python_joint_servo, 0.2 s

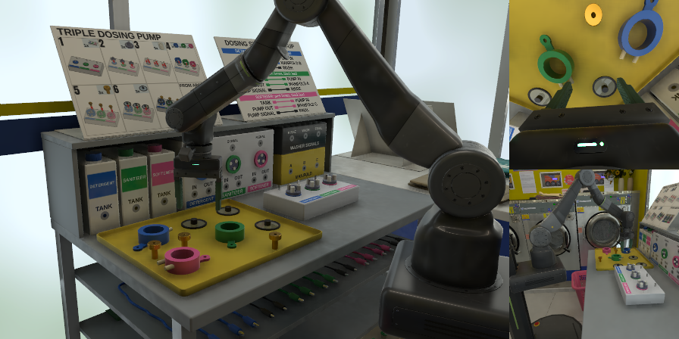R joints -2 51 72 0 57 74, 639 -47 77, 0 0 -100, 95 32 0, 86. Torso joints 468. Base. Camera 93 826 418, 40 -88 -24, -91 -42 1
arm.servo_j([-0.032, 0.885, 1.264, -0.005, 0.992, 1.284])
arm.gripper.move(0.086)
torso.move(0.468)
base.move(0.000, 0.000, 0.000)

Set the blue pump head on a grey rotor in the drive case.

arm.servo_j([-0.106, 0.946, 1.162, -0.003, 1.030, 1.331])
